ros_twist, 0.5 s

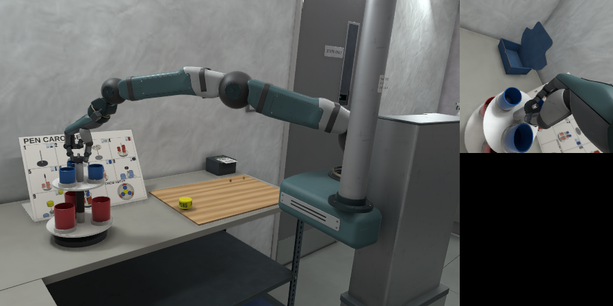R 635 554 258, 0 0 -100, 73 68 0, 15, tips 14 26 125, 16 68 125, 7 44 70. Camera -502 788 564, 80 -55 -24, -55 -83 7

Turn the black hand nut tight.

twist: {linear: {x: -0.001, y: 0.001, z: 0.000}, angular: {x: 0.00, y: 0.00, z: 0.00}}
gripper: {position: 0.015}
thumb: {thumb_x: -0.032, thumb_y: 0.002, thumb_z: 0.000}
index: {index_x: 0.032, index_y: -0.002, index_z: 0.000}
middle: {middle_x: 0.000, middle_y: 0.000, middle_z: 0.000}
